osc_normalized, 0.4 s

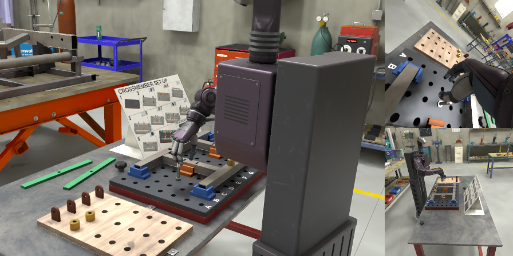R 356 -80 111, 0 0 -100, 0 100 0, 33, tips 13 17 104, 20 62 106, 5 62 105, -8 34 55, -18 33 50. Base. Camera -479 745 588, 67 -68 -31, -71 -71 3

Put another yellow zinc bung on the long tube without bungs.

[0.016, 0.003, -0.008, 0.000, 0.000, 0.000, 0.17, 0.000, 0.000, 0.000, 0.000, 0.000, 0.000, 0.000, 0.000, 0.000, 0.000, 0.000, 0.000, 0.000, 0.000, 0.000, 0.162, -0.002, 0.278]
